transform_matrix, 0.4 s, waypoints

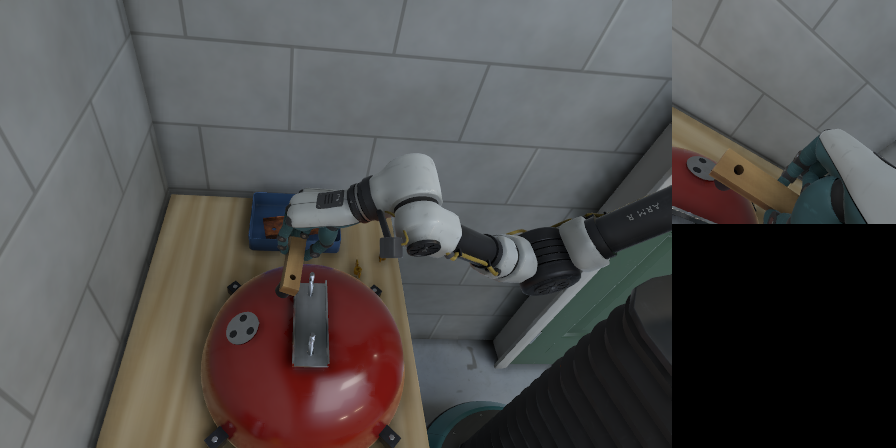R 599 -345 251, 27 -8 -96, 91 -31 28, 12, tips 15 26 125, 15 61 126, 7 44 63, -10 42 56, -22 42 51. Base. Camera 701 78 808, -24 -62 -74, -96 25 11
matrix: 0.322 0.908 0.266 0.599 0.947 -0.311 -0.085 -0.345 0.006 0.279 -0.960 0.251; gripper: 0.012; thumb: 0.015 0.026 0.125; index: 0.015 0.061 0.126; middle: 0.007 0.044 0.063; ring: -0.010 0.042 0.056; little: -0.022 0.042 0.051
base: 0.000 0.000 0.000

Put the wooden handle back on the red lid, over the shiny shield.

matrix: 0.235 0.971 0.038 0.589 0.972 -0.235 -0.010 -0.281 0.000 0.039 -0.999 0.271; gripper: 0.000; thumb: 0.018 0.045 0.120; index: 0.018 0.043 0.120; middle: 0.007 0.045 0.063; ring: -0.010 0.043 0.056
